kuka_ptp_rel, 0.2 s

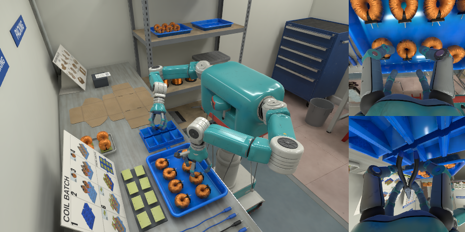R joints 66 58 -54 122 -112 56 160, 475 -85 893, 39 59 -70, -28 80 52, 42, tips 0 -33 122, 38 0 123, 0 22 121, -19 0 121. L joints 88 68 -72 112 -81 89 10, 438 249 890, -1 0 -100, 61 -79 -1, 68, tips 0 41 123, 40 0 123, 0 -41 123, -41 0 123. Torso joints 325. Base. Camera 795 757 1604, -37 -73 -58, -88 47 -2

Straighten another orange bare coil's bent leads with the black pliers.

R: GRIP(26.6)
R: SET_index({index_x 0.0, index_y 0.5, index_z -0.9})
L: PTP_REL {A1 -0.32, A2 -0.14, A3 -0.15, A4 0.06, A5 -0.37, A6 -0.29, A7 0.09}
L: GRIP(68.4)
